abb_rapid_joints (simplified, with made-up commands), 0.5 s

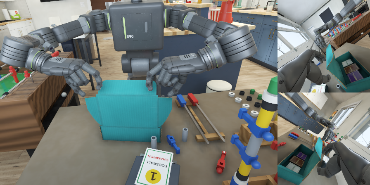R joints 85 36 -73 60 137 -71 -71, 586 -121 216, -1 45 -89, 6 89 44, 51, tips 15 14 124, 23 80 125, 7 80 125, -10 40 66, -21 39 60. L joints 82 30 -65 54 130 -75 -70, 597 99 216, -2 -45 -89, -4 89 -45, 50, tips 15 -14 124, 24 -79 126, 6 -79 125, -10 -40 66, -21 -39 59. Torso joints 247. Base. Camera 1036 73 450, -87 -8 -48, -6 100 -5
T_ROB_R: MoveAbsJ [84.9,35.6,-73.4,59.9,137.0,-70.8,-71.4], v10, fine, tool0;
T_ROB_R: g_MoveTo 50.9;
T_ROB_R: Set_thumb [15.1,13.8,124.2];
T_ROB_R: Set_index [23.4,79.5,125.0];
T_ROB_R: Set_middle [6.7,79.9,124.9];
T_ROB_R: Set_ring [-9.7,40.2,65.7];
T_ROB_R: Set_little [-21.5,39.3,59.6];
T_ROB_L: MoveAbsJ [81.9,29.8,-64.8,54.3,129.7,-75.4,-70.4], v10, fine, tool0;
T_ROB_L: g_MoveTo 50.1;
T_ROB_L: Set_thumb [14.9,-14.3,124.5];
T_ROB_L: Set_index [23.5,-79.5,125.5];
T_ROB_L: Set_middle [6.2,-79.2,125.5];
T_ROB_L: Set_ring [-9.8,-40.1,65.8];
T_ROB_L: Set_little [-21.2,-38.6,59.3];
Set_torso [246.8];
Set_base [0.0,0.0,0.0];

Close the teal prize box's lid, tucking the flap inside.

T_ROB_R: MoveAbsJ [85.6,32.6,-72.9,53.5,137.5,-76.0,-74.8], v60, fine, tool0;
T_ROB_R: g_MoveTo 50.7;
T_ROB_R: Set_thumb [14.6,14.2,124.2];
T_ROB_R: Set_index [23.4,79.6,124.9];
T_ROB_R: Set_middle [6.7,80.0,124.8];
T_ROB_R: Set_ring [-9.8,40.2,65.8];
T_ROB_R: Set_little [-21.3,39.3,59.0];
T_ROB_L: MoveAbsJ [81.0,32.0,-64.9,59.5,128.7,-71.2,-66.8], v50, fine, tool0;
T_ROB_L: g_MoveTo 50.2;
T_ROB_L: Set_thumb [15.0,-14.5,124.5];
T_ROB_L: Set_middle [6.2,-78.6,125.5];
T_ROB_L: Set_ring [-9.9,-40.3,65.4];
T_ROB_L: Set_little [-21.5,-39.1,58.4];
Set_base [-0.2,29.0,-2.3];
